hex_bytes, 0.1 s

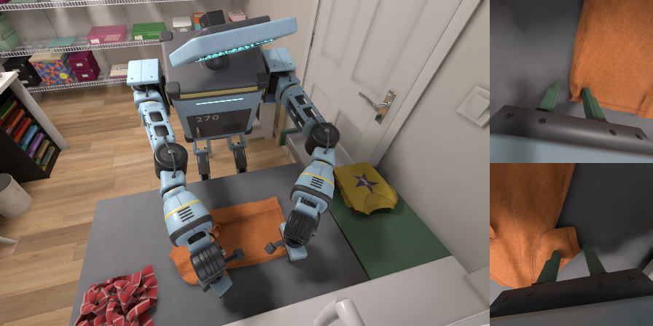R -87 773 212, 0 100 4, 70 3 -72, 44. L 147 774 312, -2 100 6, -21 -7 98, 42. Base. Camera 1553, 0 73 69, 100 0 0

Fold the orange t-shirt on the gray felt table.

8008008008008008009888008008008008008009D3800800800
